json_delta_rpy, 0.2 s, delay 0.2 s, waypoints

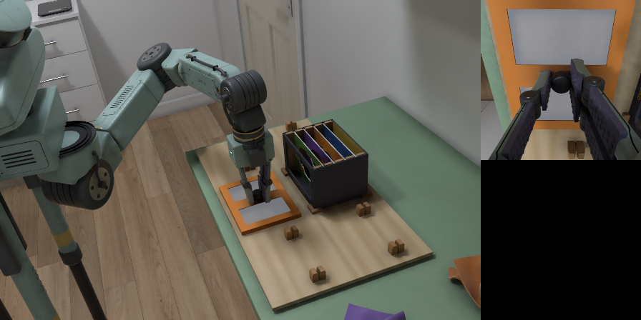R 588 -45 42, 0 0 -100, 99 14 0, 20. Camera 479 -908 724, 8 82 -56, 98 -18 -12

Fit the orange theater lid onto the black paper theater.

{"arm": {"position": {"x": 0.0, "y": 0.0, "z": 10.0}, "rotation": {"roll": 0.1, "pitch": 0.1, "yaw": 0.4}, "grip": 0.00}}
